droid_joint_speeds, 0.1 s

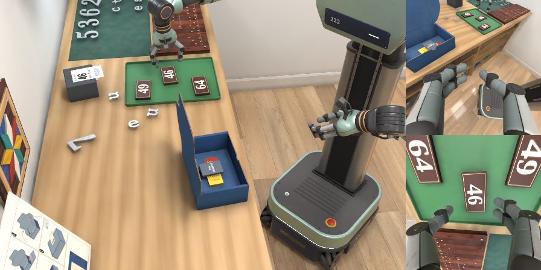R joints 7 63 82 60 -98 28, 407 -594 901, -10 -1 -100, 81 -58 -7, 74, tips 0 -46 145, 12 45 147, -12 45 147. L joints 13 14 116 74 -105 43, 436 92 1017, 0 -82 -57, -99 -8 11, 22, tips 0 20 145, 12 -19 147, -12 -19 146. Torso joints 728. Base. Camera 1411 553 1957, -52 -50 -69, -69 72 0

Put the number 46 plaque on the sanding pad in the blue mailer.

[-0.01, -0.01, 0.00, -0.01, 0.01, 0.00, 0.41, 0.000, 0.000, 0.000, 0.000, 0.000, 0.000, 0.000, 0.000, 0.000, 0.00, 0.00, 0.00, 0.00, 0.00, 0.00, 0.83, 0.000, 0.000, 0.000, 0.000, 0.000, 0.000, 0.000, 0.000, 0.000, 0.000, 0.000, 0.000, 0.00]
